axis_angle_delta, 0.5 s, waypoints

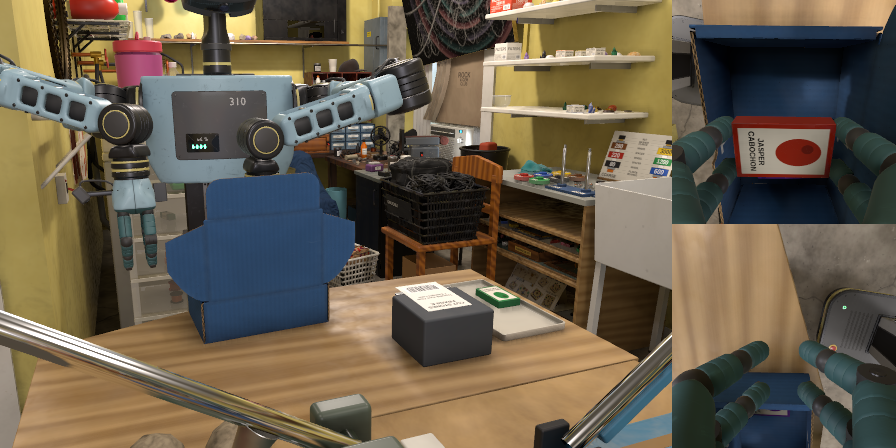R 407 -158 1006, 8 2 -100, -99 -15 -8, 21, tips 19 -19 131, 19 19 131, -19 19 132, -19 -19 131. L 410 55 978, -1 2 -100, 98 18 0, 70, tips 19 43 131, 19 -43 131, -19 -44 131, -19 43 131. Base. Camera 1383 -45 1290, -95 22 -24, 23 97 -1

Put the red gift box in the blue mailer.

right position: 0.0 0.0 0.0; gripper: 2.1; thumb: 0.0 0.0 0.0; index: 0.0 -0.1 0.0; middle: 0.0 0.0 0.0; ring: 0.0 0.1 0.0
left position: 0.4 -2.1 -0.8; rotation: -0.95 -0.30 -0.07 0.7; gripper: 5.5; thumb: 0.0 -0.6 0.0; index: 0.0 0.9 0.0; middle: 0.0 1.1 0.0; ring: 0.0 -1.0 0.0
